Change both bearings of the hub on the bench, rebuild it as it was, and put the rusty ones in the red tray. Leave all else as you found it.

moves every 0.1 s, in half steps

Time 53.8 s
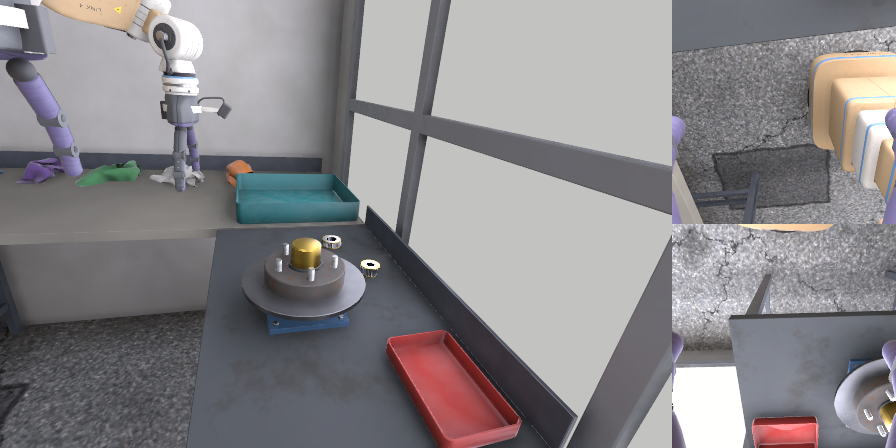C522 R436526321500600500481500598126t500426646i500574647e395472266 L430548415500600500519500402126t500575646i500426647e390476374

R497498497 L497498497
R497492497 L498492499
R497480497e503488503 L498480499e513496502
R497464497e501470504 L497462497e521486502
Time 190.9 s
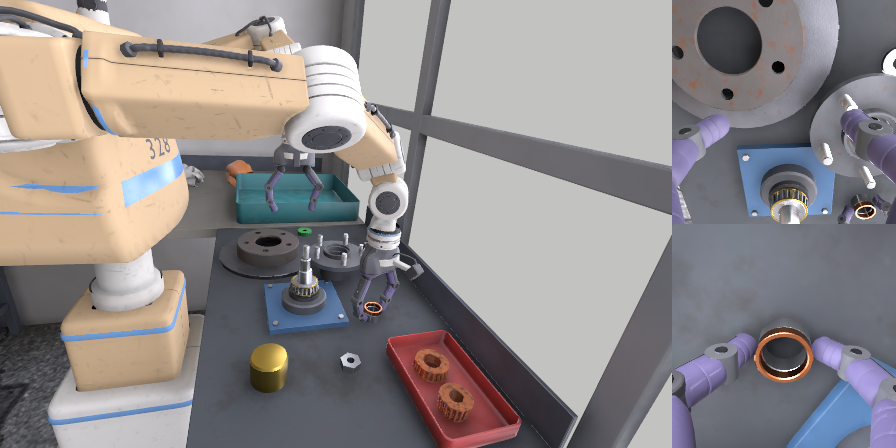C522 R526603390500600500424500434034t500475646i500525647e495506352 L479570442500600500597500525073t500545646i500456647e456480486

Rt500505500i500495500
Rt500505499i500492498
Rt500517494i500475490
Rt500527487i500460478
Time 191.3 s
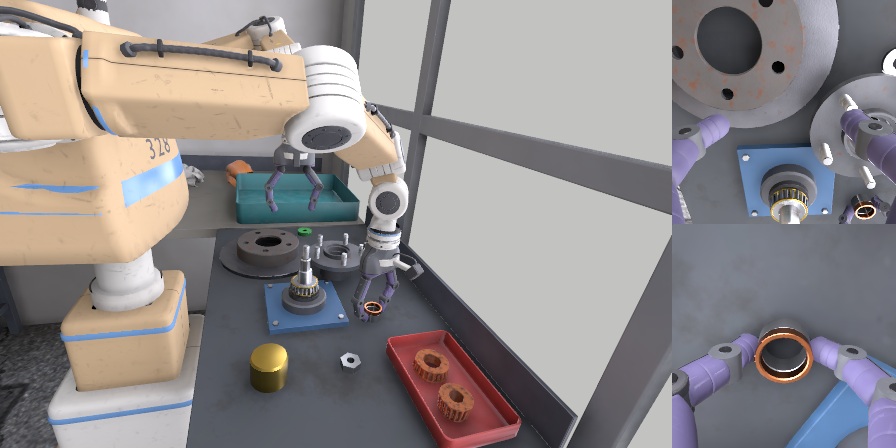C522 R526603390500600500424500434029t500477646i500523646e495506352 L479570442500600500597500525073t500545646i500456647e456480486

Rt500531485i500457475
Rt500531485i500457475
R496492499
R496484499
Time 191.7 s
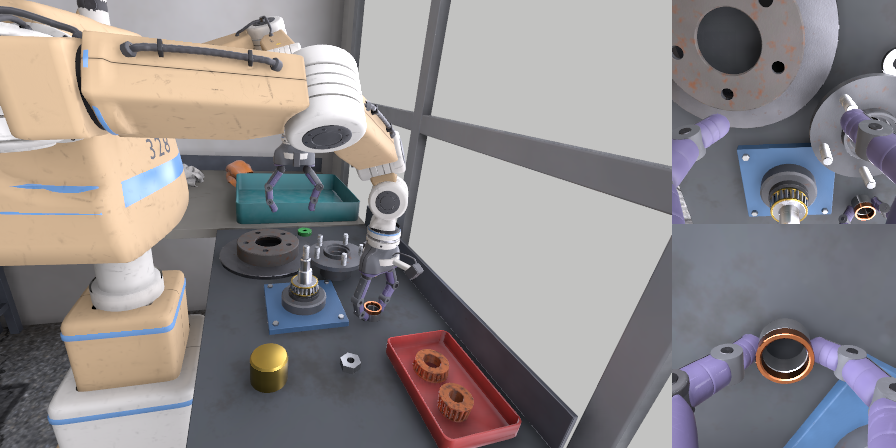C522 R526603390500600500424500434028t500478645i500522646e495506352 L479570442500600500597500525073t500545646i500456647e456480486

R496468499
R490452501
R474434503500502500500
R457424504
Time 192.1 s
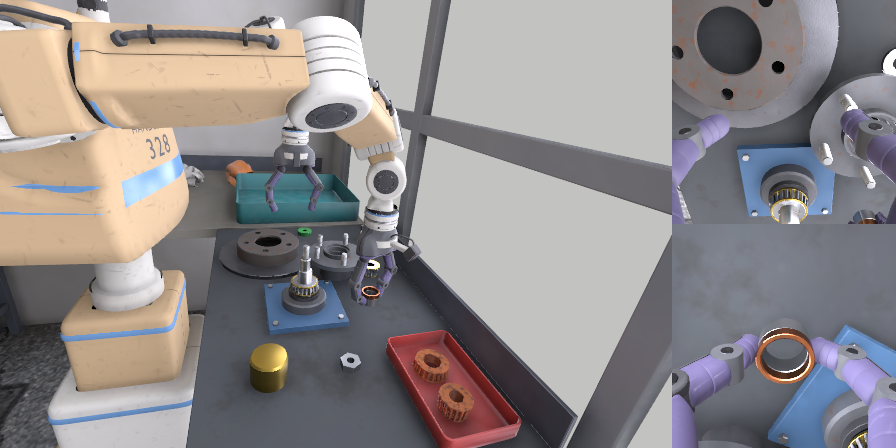C522 R523593391501600500424501435028t500478645i500522646e496500350 L479570442500600500597500525073t500545646i500456647e456480486

R443412504498504501500
R433406507499504502500
R426404509499504502500
R422410510501504502500e480430489
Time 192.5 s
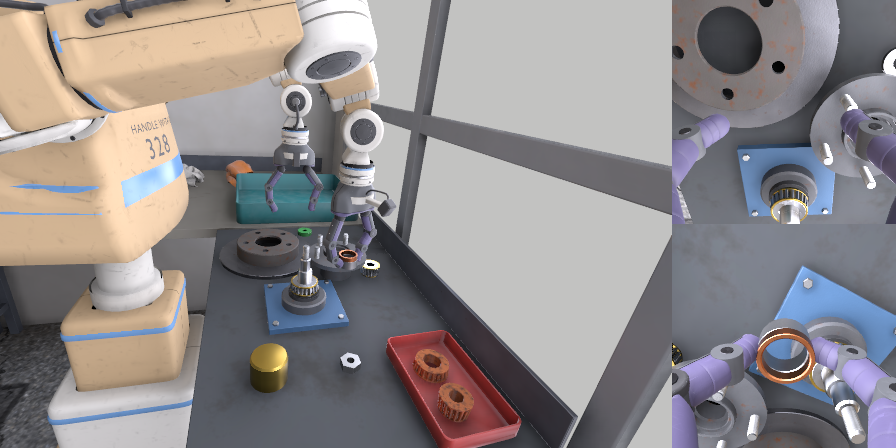C522 R510574393501600500422501437028t500478645i500522646e495487344 L479570442500600500597500525073t500545646i500456647e456480486

R414430511500504500500e479438498
R407448510499504502500e478450504
R420472511499504502500e482468511
R442488507e489482512
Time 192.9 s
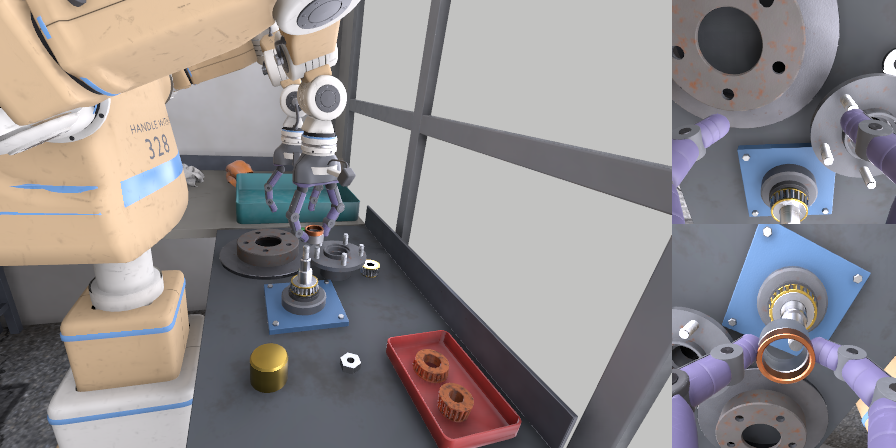C522 R494565395501600500421501439028t500478645i500522646e490476344 L479570442500600500597500525073t500545646i500456647e456480486

R468496503e496494507
hold
hold
hold
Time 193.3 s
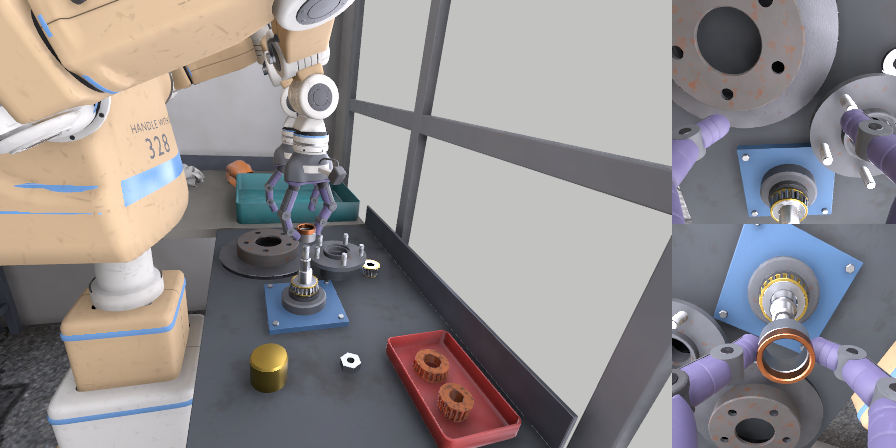C522 R491565395500600500421500439028t500478645i500522646e490475345 L479570442500600500597500525073t500545646i500456647e456480486

R498510499
R498524499
R499538498
R499544498
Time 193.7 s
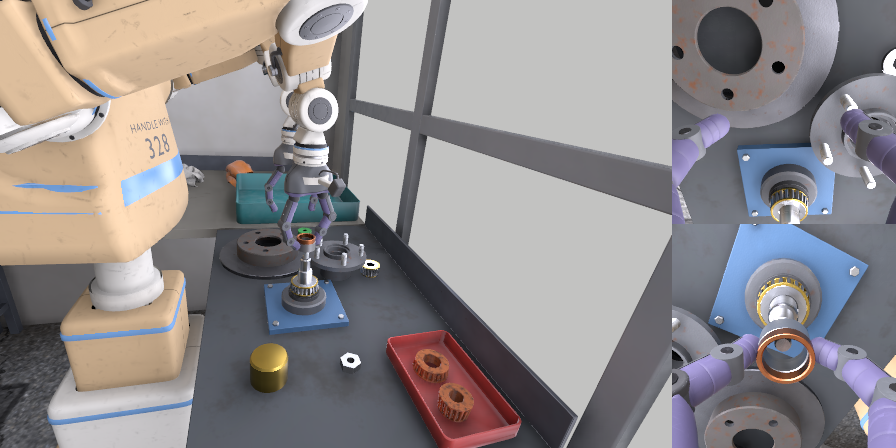C522 R491571395500600500421500439028t500478645i500522646e491478346 L479570442500600500597500525073t500545646i500456647e456480486

R498546499
R496548499
R498544501
R498540499
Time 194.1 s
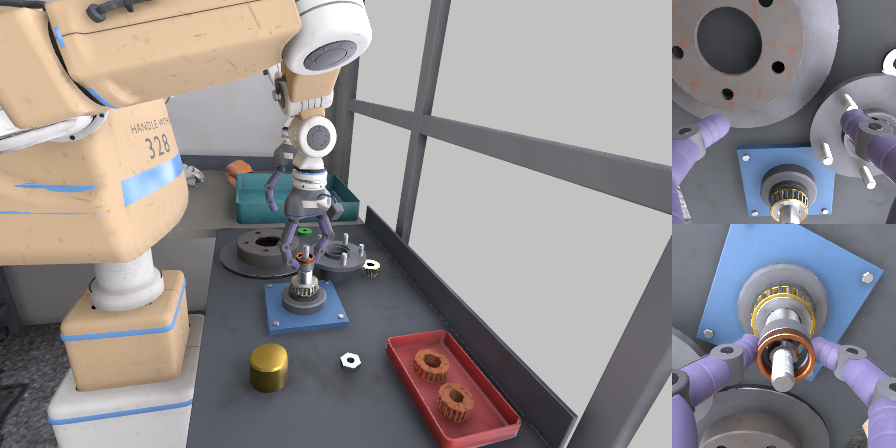C522 R491582395500600500421500439028t500478645i500522646e493485347 L479570442500600500597500525073t500545646i500456647e456480486

R498532499
R498524499
R498520499
R498516499
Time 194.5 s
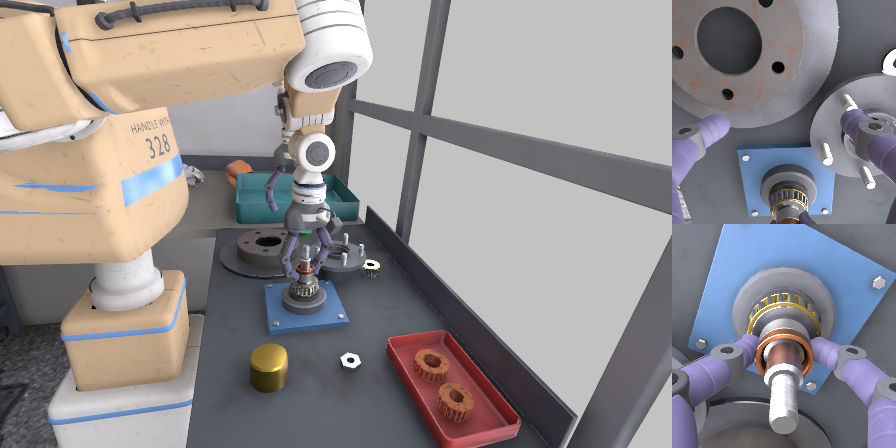C522 R491587395500600500421500439028t500478645i500522646e494489349 L479570442500600500597500525073t500545646i500456647e456480486

R498510499
hold
hold
Rt500523490i500466484 L511502501496500499500t500506501i500494500
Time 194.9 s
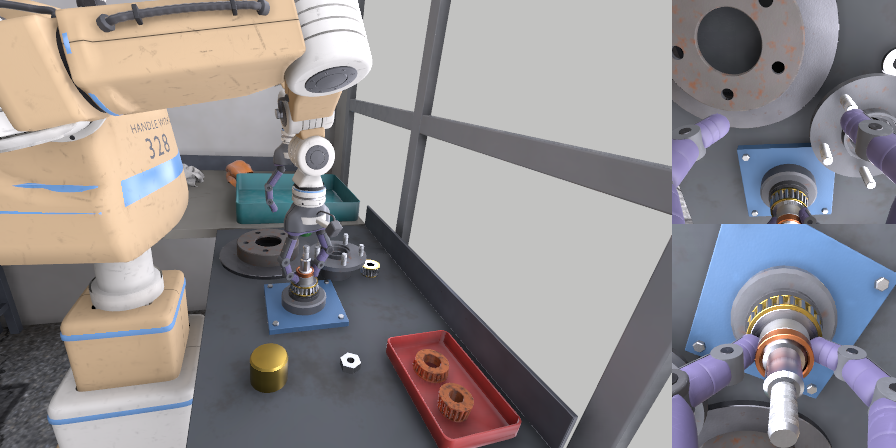C522 R491588395500600500421500439028t500478645i500522646e494491349 L479570442500600500597500525073t500545646i500456647e456480486

R498496499t500508497i500487496 L526508503491500496500t500518501i500482500
Rt500499500i500501500 L549518504477500494500t500529500i500471500
R498494499t500497500i500503500 L568526505466500491500t500522500
R498478499t500496500i500505500 L582532511461500488500t500512499
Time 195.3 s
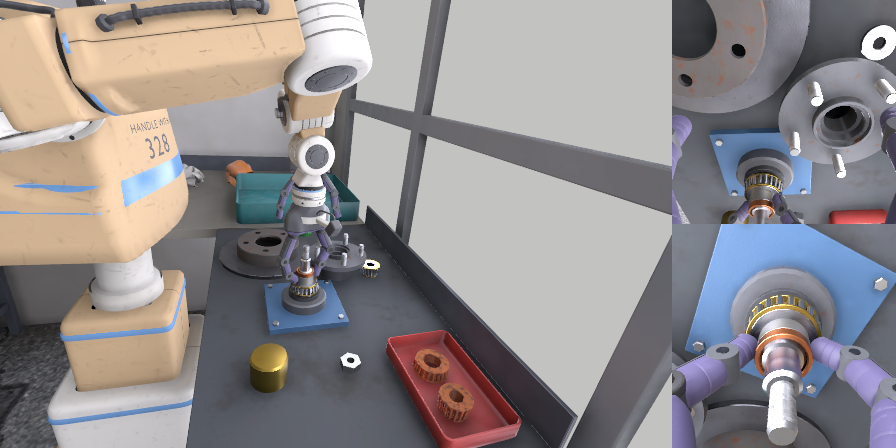C522 R491588395500600500421500439034t500475645i500525646e494490349 L491575442504598482597501525126t500573646i500428647e455486493

R498456499t500483500i500517500 L585532513461500488500t500504499i500496499
R498426499t500471500i500528500 L570526511468500489500
R501408502501502502500t500464500i500536500e482438487 L550516506476500490500t500501500
R517414524508510506500t500466501i500536500 L523506502
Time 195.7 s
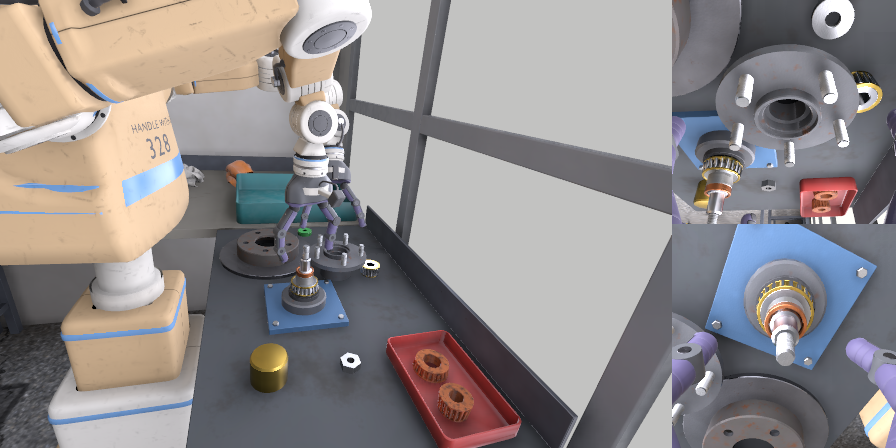C522 R492573396500600501420500440096t500442646i500555647e492481346 L505580444509592463597500525126t500575646i500426647e455496500

R539440549515518510500t500480501 L506500498
R560468570523528514500t500491500
R567490578528532517500t500496499
R559512572529530514500
